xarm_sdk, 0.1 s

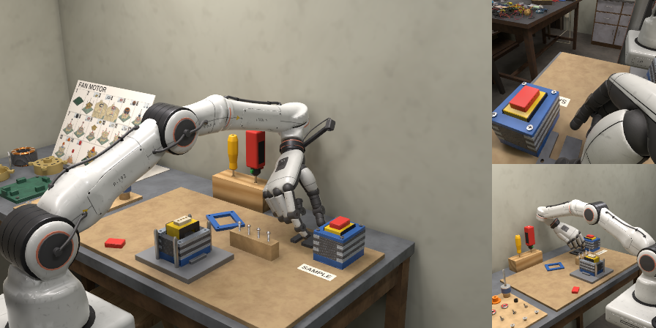R 660 -218 860, 2 -51 -86, -100 0 -2, 29, tips 21 32 177, 22 104 179, 8 61 105, -15 57 94, -30 56 84. Base. Camera -492 -951 1496, 73 60 -33, 63 -78 -2
arm.set_servo_cartesian([660.3, -217.9, 859.5, -178.9, -30.5, -90.4])
arm.set_gripper_position(183)
arm.move_thumb(20.9, 32.0, 177.0)
arm.move_index(21.7, 104.0, 179.1)
arm.move_middle(8.4, 61.4, 105.2)
arm.move_ring(-14.6, 57.0, 93.6)
arm.move_little(-30.1, 55.9, 84.4)
base.move(0.0, 0.0, 0.0)

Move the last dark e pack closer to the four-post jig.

arm.set_servo_cartesian([660.5, -217.1, 859.8, -178.9, -30.2, -90.0])
arm.set_gripper_position(184)
arm.move_thumb(20.8, 32.1, 177.1)
arm.move_index(21.7, 104.8, 178.8)
arm.move_middle(8.3, 61.4, 105.3)
arm.move_ring(-14.8, 56.9, 93.7)
arm.move_little(-29.6, 56.0, 84.5)
base.move(-0.1, 0.2, 0.0)
